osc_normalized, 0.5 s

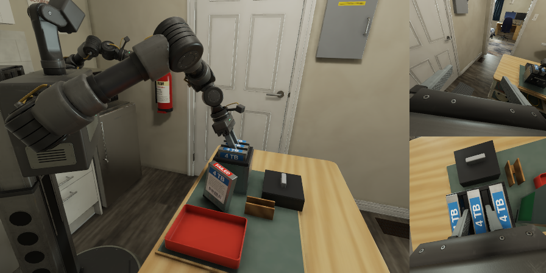R 635 -158 1004, 39 -27 -88, -58 -82 0, 36. L 375 454 1259, 95 -15 -29, -20 -97 -16, 110. Camera 288 -846 1354, 29 88 -38, 95 -30 3

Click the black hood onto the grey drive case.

[-0.019, 0.012, 0.132, 0.000, 0.000, 0.000, 0.35, 0.000, 0.000, 0.000, 0.000, 0.000, 0.000, -1.00]
